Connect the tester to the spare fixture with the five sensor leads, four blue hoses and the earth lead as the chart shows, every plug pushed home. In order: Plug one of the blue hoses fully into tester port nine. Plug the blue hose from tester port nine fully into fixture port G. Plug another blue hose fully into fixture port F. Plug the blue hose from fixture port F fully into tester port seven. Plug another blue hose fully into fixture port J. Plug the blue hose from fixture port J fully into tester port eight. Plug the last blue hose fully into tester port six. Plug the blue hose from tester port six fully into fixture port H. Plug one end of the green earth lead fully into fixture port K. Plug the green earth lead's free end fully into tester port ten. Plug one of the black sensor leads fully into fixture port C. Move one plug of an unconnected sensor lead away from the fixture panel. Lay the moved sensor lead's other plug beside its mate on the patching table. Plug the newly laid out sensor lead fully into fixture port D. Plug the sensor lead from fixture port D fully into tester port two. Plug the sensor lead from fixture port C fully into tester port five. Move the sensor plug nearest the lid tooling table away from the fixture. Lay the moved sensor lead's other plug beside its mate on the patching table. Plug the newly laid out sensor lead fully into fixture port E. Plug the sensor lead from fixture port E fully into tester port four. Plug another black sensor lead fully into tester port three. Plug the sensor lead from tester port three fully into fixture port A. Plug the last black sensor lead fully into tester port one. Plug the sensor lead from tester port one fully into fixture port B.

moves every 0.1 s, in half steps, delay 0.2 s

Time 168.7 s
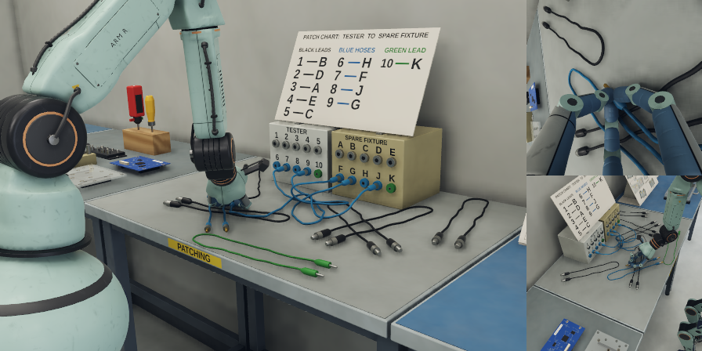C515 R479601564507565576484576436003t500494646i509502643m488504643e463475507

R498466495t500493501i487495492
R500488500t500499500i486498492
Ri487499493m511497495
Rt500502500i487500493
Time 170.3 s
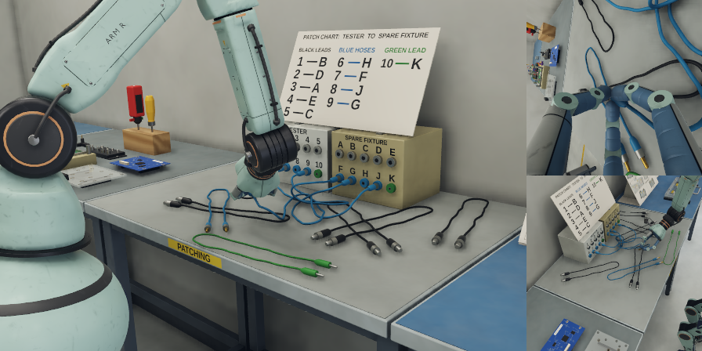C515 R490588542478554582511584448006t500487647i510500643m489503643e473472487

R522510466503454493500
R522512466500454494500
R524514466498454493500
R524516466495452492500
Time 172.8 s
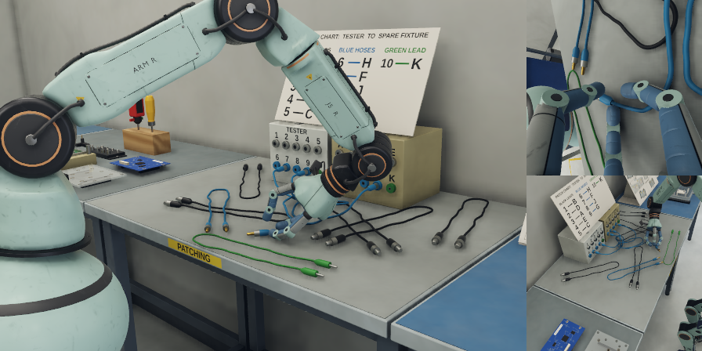C515 R502601520428562531557579476025t500478647i517509646m481510645e491496487

R500492500m498503502
R500486500m500501501
R504480500m503498500
R523476501500488500500
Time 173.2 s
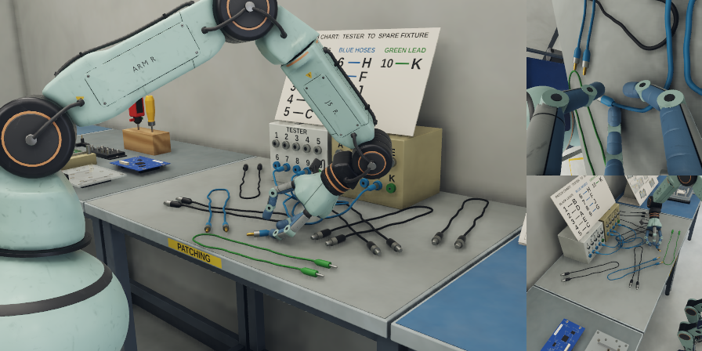C515 R502600520428562531557579476029t500478647i519510647m478513647e491495487

R546472503500476500500
R552472505500464500500
R545474507500458500500
R535480505499456502500
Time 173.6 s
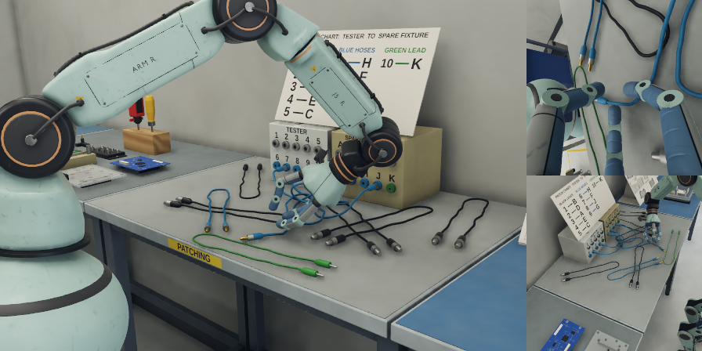C515 R507594520426562525559578481027t500478647i519510647m481511647e491497488

R526486504499462502500
R514494503500476500500
hold
hold
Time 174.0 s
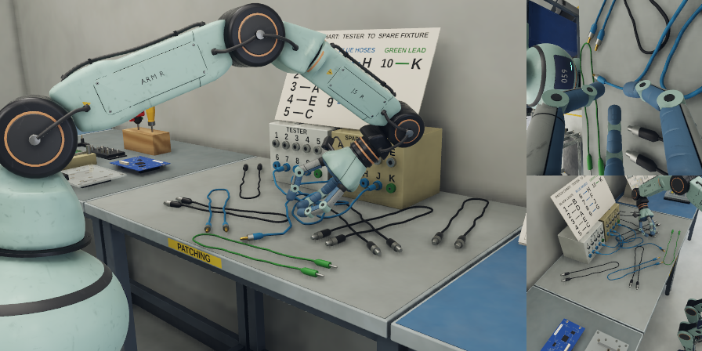C515 R516590520421562501562579499027t500478647i519510647m481511647e494507494

hold
R478488489500484500500
R457480479501470498500
R453494482499470497500
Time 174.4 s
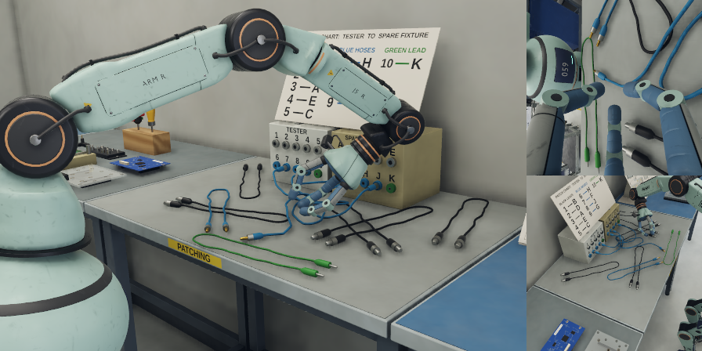C515 R516589520421562498562579502027t500478647i519510647m481511647e494508495

R461514485497474501500
R480516492499484502500
hold
R498500499
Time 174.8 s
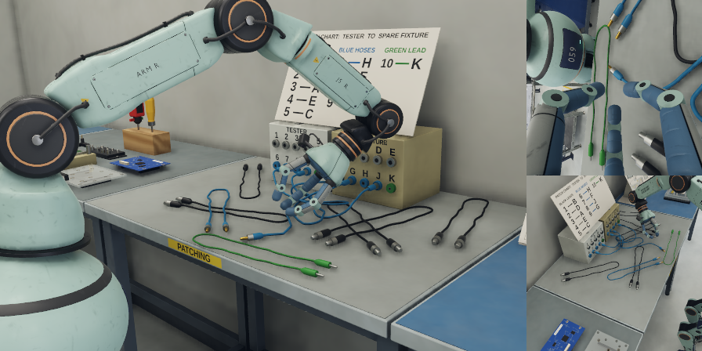C515 R507589515424562482560578514027t500478647i519510647m481511647e489500498

hold
R496502499t500501499i499500499m502499499
R480510496t500505498i494497497m506496497
R462516492t500501500i499500500m501499500
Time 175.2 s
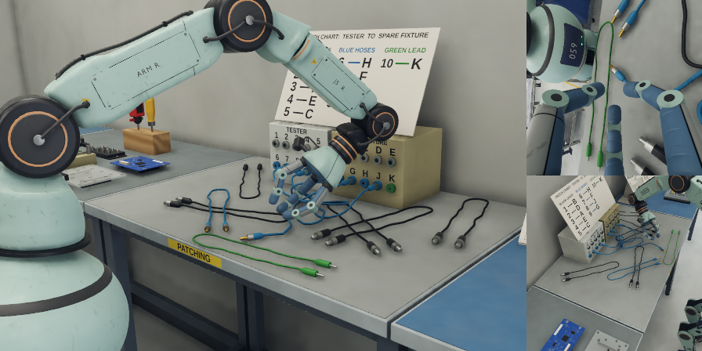C515 R506589515424562480560579516027t500478647i519510647m481511647e489500499

R452524490t500505498i493496497m507496497
R451530489t500510496i488493494m513492493
R462530492t500499501i501501501m498501501
R476530495
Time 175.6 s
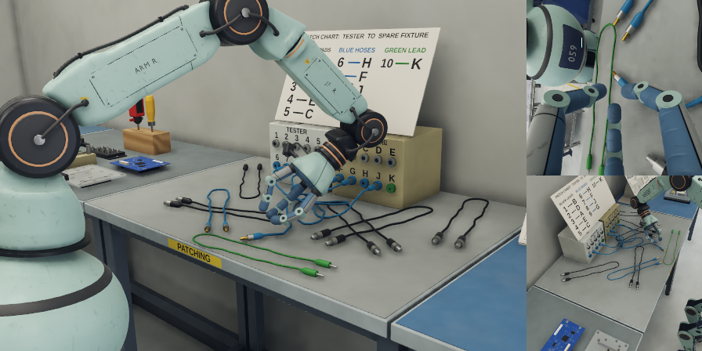C515 R499593513424562480560579516020t500481646i515509645m485509646e487497499

R488534498
R496534499i504502502
R500520500
R498510499
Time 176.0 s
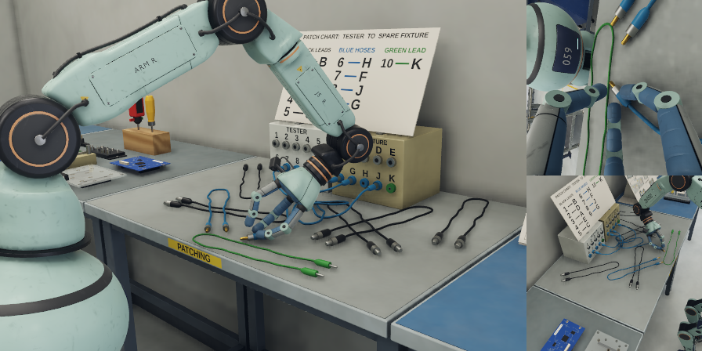C515 R493600512424562480560579516020t500481647i515509646m484509646e486497500

Ri502506502m498506502
Ri503507503
Rt500508500i489498499m512498499
Ri481494491m519494491
Rm517495491
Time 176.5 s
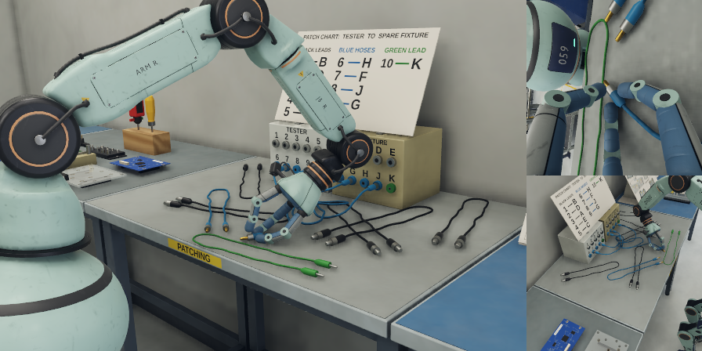C515 R493602512424562480560578516018t500481647i515504645m484504645e487499501

Ri486498492m513499492
Rt500504499i487500493
Rt500506498m513500494
Rt500507497
